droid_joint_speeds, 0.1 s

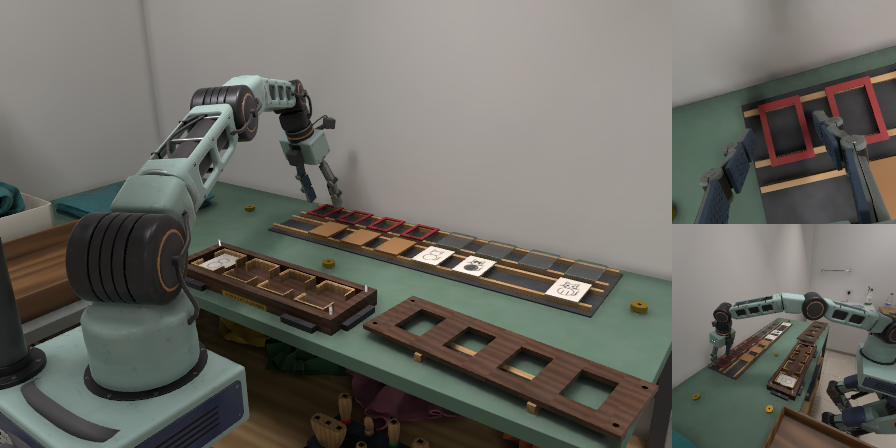R joints -28 68 -5 32 -7 60 29, 763 311 55, 39 0 -92, 0 -100 0, 70. Torso joints 258. Base. Camera -336 -601 512, 73 58 -35, 61 -79 -3

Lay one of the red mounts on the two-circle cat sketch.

[-0.01, 0.07, -0.01, -0.01, -0.01, -0.04, 0.02, 0.49, 0.000, 0.000, 0.000, 0.00]
